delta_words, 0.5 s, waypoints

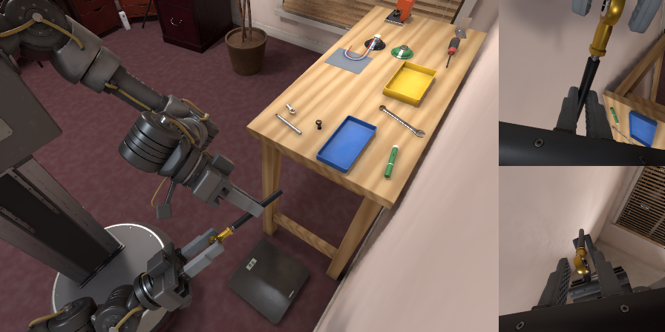R -88 496 213, 81 -34 48, -31 45 84, 32. L -12 458 262, 75 62 -21, -24 56 79, 11. Camera 683, -4 79 61, 100 5 0

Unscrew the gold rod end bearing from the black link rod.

R right 1 tipaway 59 ccw 25 tipleft 35 L right 0 close 11
